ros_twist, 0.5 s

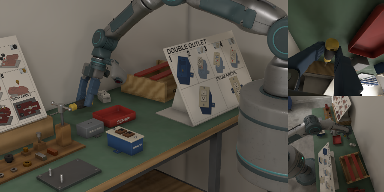R 691 317 913, -5 42 -90, -100 -6 3, 32. Base. Camera -756 1248 1555, 72 -60 -34, -65 -76 -1

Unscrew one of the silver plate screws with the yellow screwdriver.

twist: {linear: {x: -0.077, y: -0.009, z: 0.104}, angular: {x: 0.06, y: 0.78, z: -0.99}}
gripper: {position: 0.000}
cmd_vel: {linear: {x: 0.000, y: 0.000}, angular: {z: 0.000}}
